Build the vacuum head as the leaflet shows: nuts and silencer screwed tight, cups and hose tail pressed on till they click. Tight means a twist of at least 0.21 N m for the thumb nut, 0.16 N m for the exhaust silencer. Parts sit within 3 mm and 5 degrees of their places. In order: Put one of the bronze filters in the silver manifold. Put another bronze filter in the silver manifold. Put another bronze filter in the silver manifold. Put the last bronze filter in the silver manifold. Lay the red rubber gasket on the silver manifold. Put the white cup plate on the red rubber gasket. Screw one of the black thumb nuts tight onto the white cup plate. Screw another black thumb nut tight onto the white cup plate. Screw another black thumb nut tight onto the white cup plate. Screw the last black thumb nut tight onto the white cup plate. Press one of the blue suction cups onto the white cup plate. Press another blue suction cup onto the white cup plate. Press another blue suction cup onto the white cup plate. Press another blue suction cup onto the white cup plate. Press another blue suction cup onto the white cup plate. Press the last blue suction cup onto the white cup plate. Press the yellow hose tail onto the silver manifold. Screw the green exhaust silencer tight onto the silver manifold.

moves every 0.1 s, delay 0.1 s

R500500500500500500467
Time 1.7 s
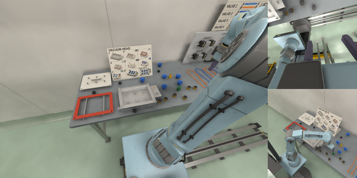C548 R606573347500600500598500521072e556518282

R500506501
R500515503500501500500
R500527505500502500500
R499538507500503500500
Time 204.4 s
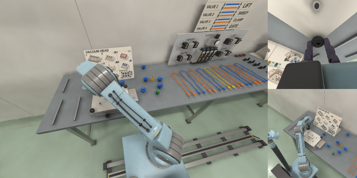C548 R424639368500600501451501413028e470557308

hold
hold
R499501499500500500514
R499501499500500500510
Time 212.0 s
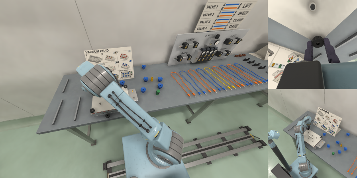C548 R424640368500600501449501414028e470557308

R499501499500499500510
hold
hold
R499501500499497500500
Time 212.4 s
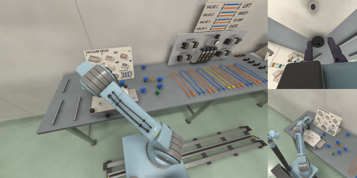C548 R424640368500600501449501414039e470557308

R499501502499490500500
R498501503500479500500
R496500503500464500500
R493499502500452500500
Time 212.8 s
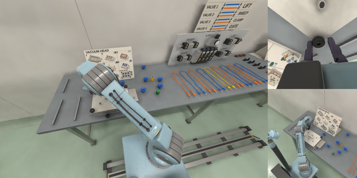C548 R423640369500600500470501405039e470557310

R492500500500447500500
R492500497500448500500
R493499496500448500500
R494500495500449500500
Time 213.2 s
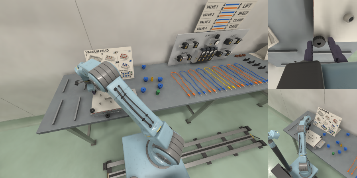C548 R419640368500600500556500417039e474558316

R495500494500448500500
R496500493500447500500
R498500492500447500500
R499500492500448500500
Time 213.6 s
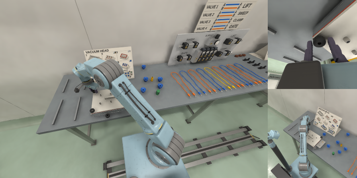C548 R417640365500600500599500483039e477557319

R501500492500448500500e512497510
R503500492500447500500
R505500493500447500500
R505500494500447500500
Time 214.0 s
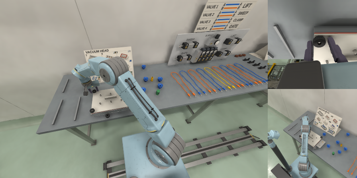C548 R419640361500600500581500559039e482556323

R506500495500448500500
R508500497500447501500
R508500498500448501500
R509500500500447500500
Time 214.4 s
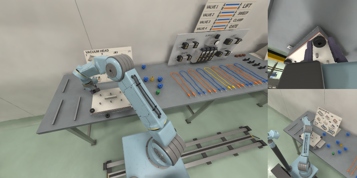C548 R422640360500600500513500599039e488555327

R508500501500448500500
R508500503500448500500
R507500504500450500500
R506500505500450501500
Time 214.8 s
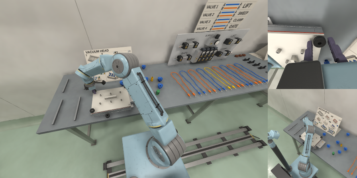C548 R425640361501600500439501579039e493555332

R504500507500450501500
R503500507500452500500
R501500506500460500500
R500500505500470500500
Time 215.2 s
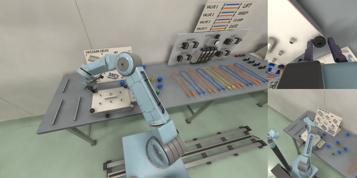C548 R426640364500600500402500520039e497558337

R499500503500481500500
R497500501500490500482
hold
R499500501500499500500
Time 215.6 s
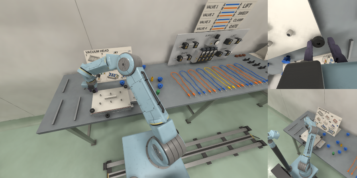C548 R426640365501600500400501500030e496559338

R500500501
hold
hold
R500500500500502500500
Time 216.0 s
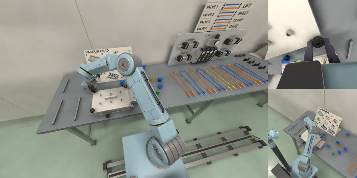C548 R426640365501600500400501500029e496559338

R500500499500512500500e501500500
R500500497500524500500
R499500496500537500500e492491487
R498500495500546500500e489489483
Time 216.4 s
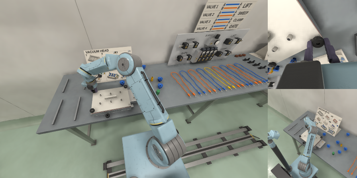C548 R425640364500600500403500525029e496559337

R497500495500550500500
R496500496500551500500
R495500496500551499500
R495500497500553499500
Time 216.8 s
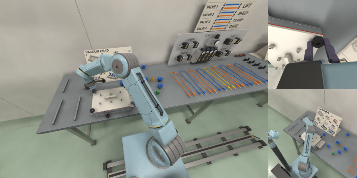C548 R424640362500600500447500585029e492555331

R494501498500554499500
R494501499500553499500
R494501501499553500500
R494501502499553500500
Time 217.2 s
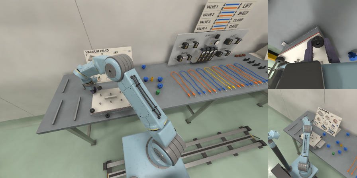C548 R421640361500600500536500593029e485554324

R495501503499553500500
R496501504499553500500
R497501504499555500500
R498501505499553500500
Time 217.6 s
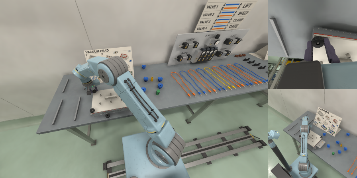C548 R419640363500600500588500547029e481555321

R499501505499553500500
R500501505499554500500
R501501505499553500500
R502501504499553500500
